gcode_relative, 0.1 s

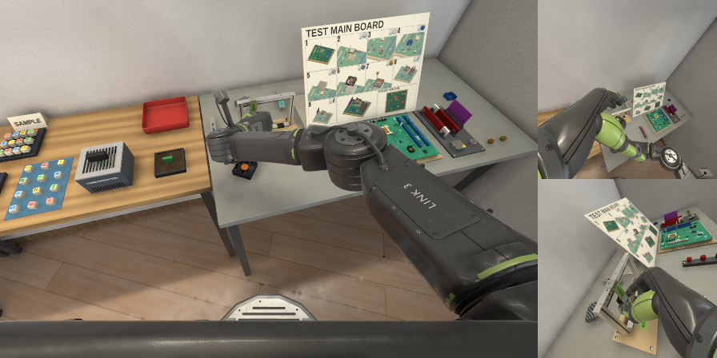R 654 48 98, 84 21 -50, 24 -97 0, 2, tips 15 35 124, 16 59 125, 7 45 63, -10 42 56, -22 42 51. L 426 154 616, -3 -77 -64, -99 -6 12, 96, tips 15 12 123, 21 -106 124, 4 -106 125, -13 -107 122, -28 -104 102. Base. Head 0 56. Camera 95 3 588, 56 0 -83, 0 -100 0

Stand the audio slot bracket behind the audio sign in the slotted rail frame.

T1 G91 G1 X1.2 Y0.0 Z-0.2 A0.0 B-0.2 C0.0 S0.0
